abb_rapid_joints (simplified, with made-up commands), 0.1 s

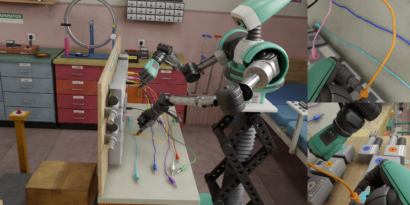R joints 48 13 -39 100 42 -76 -55, 544 32 1128, 65 -6 -76, -1 100 -8, 3, tips 16 34 124, 16 60 126, 7 45 64, -10 43 57, -22 42 52. L joints 68 49 -92 99 47 -42 -45, 543 161 928, 67 33 -67, -2 90 43, 2, tips 15 -35 124, 16 -59 126, 6 -45 63, -10 -42 56, -22 -41 51. Torso joints 375. Base. Camera 561 1454 1590, -6 -93 -36, -100 4 6
T_ROB_R: MoveAbsJ [48.4,13.2,-39.3,100.4,41.6,-76.5,-54.5], v10, fine, tool0;
T_ROB_R: g_MoveTo 3.0;
T_ROB_R: Set_thumb [15.6,34.2,124.3];
T_ROB_R: Set_index [15.8,59.6,125.9];
T_ROB_R: Set_middle [6.7,44.7,63.6];
T_ROB_R: Set_ring [-9.9,42.7,56.9];
T_ROB_R: Set_little [-22.2,41.8,51.6];
T_ROB_L: MoveAbsJ [68.3,48.6,-92.2,99.1,47.3,-41.6,-44.8], v10, fine, tool0;
T_ROB_L: g_MoveTo 1.5;
T_ROB_L: Set_thumb [15.1,-35.4,123.9];
T_ROB_L: Set_index [15.6,-59.0,125.7];
T_ROB_L: Set_middle [6.5,-44.8,62.9];
T_ROB_L: Set_ring [-10.4,-41.9,56.2];
T_ROB_L: Set_little [-21.7,-41.2,51.2];
Set_torso [374.8];
Set_base [0.0,0.0,0.0];

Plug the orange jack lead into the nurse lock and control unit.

T_ROB_R: MoveAbsJ [49.2,12.8,-39.0,98.2,42.7,-76.4,-55.4], v100, fine, tool0;
T_ROB_R: g_MoveTo 0.0;
T_ROB_R: Set_thumb [16.2,41.8,122.1];
T_ROB_R: Set_index [16.9,52.0,123.7];
T_ROB_R: Set_middle [6.7,44.7,63.8];
T_ROB_R: Set_little [-21.9,41.8,51.7];
T_ROB_L: MoveAbsJ [68.2,48.4,-92.1,98.4,47.0,-41.0,-45.0], v30, fine, tool0;
T_ROB_L: g_MoveTo 0.4;
T_ROB_L: Set_thumb [16.1,-49.6,119.1];
T_ROB_L: Set_index [18.2,-42.4,119.2];
T_ROB_L: Set_middle [6.4,-44.8,62.7];
T_ROB_L: Set_ring [-10.6,-42.1,56.0];
T_ROB_L: Set_little [-21.3,-41.2,51.1];
Set_base [0.0,0.2,0.0];
